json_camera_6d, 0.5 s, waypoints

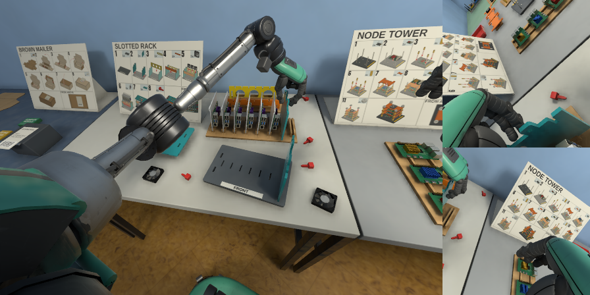R 313 -54 242, 9 69 72, 46 -67 58, 96, tips 15 -12 123, 21 106 124, 4 106 125, -13 107 122, -28 104 102. L 212 -153 547, 11 57 82, -98 -8 19, 13, tips 15 -33 124, 24 -61 126, 6 -60 125, -10 -40 66, -22 -39 60. Base. Head 28 37. Camera 1237, -9 -69 -72
{"right": {"position": [0.313, -0.054, 0.242], "rotation": [-0.883, -0.281, 0.375, 0.460, -0.671, 0.581], "gripper": 0.096, "thumb": [0.015, -0.012, 0.123], "index": [0.021, 0.106, 0.124], "middle": [0.004, 0.106, 0.125], "ring": [-0.013, 0.107, 0.122], "little": [-0.028, 0.104, 0.102]}, "left": {"position": [0.212, -0.153, 0.547], "rotation": [-0.173, 0.819, -0.547, -0.979, -0.083, 0.185], "gripper": 0.013, "thumb": [0.015, -0.033, 0.124], "index": [0.024, -0.061, 0.126], "middle": [0.006, -0.060, 0.125], "ring": [-0.010, -0.040, 0.066], "little": [-0.022, -0.039, 0.060]}, "base": [0.000, 0.000, 0.000], "head": [0.486, 0.642]}

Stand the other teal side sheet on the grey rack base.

{"right": {"position": [0.313, -0.055, 0.242], "rotation": [-0.883, -0.281, 0.375, 0.460, -0.672, 0.581], "gripper": 0.096, "thumb": [0.015, -0.012, 0.123], "index": [0.021, 0.106, 0.124], "middle": [0.004, 0.106, 0.125], "ring": [-0.013, 0.107, 0.122], "little": [-0.028, 0.104, 0.102]}, "left": {"position": [0.213, -0.150, 0.551], "rotation": [-0.181, 0.819, -0.545, -0.978, -0.089, 0.190], "gripper": 0.000, "thumb": [0.015, -0.040, 0.125], "index": [0.024, -0.051, 0.126], "middle": [0.006, -0.050, 0.125], "ring": [-0.010, -0.040, 0.066], "little": [-0.021, -0.039, 0.059]}, "base": [0.000, 0.000, 0.000], "head": [0.486, 0.642]}
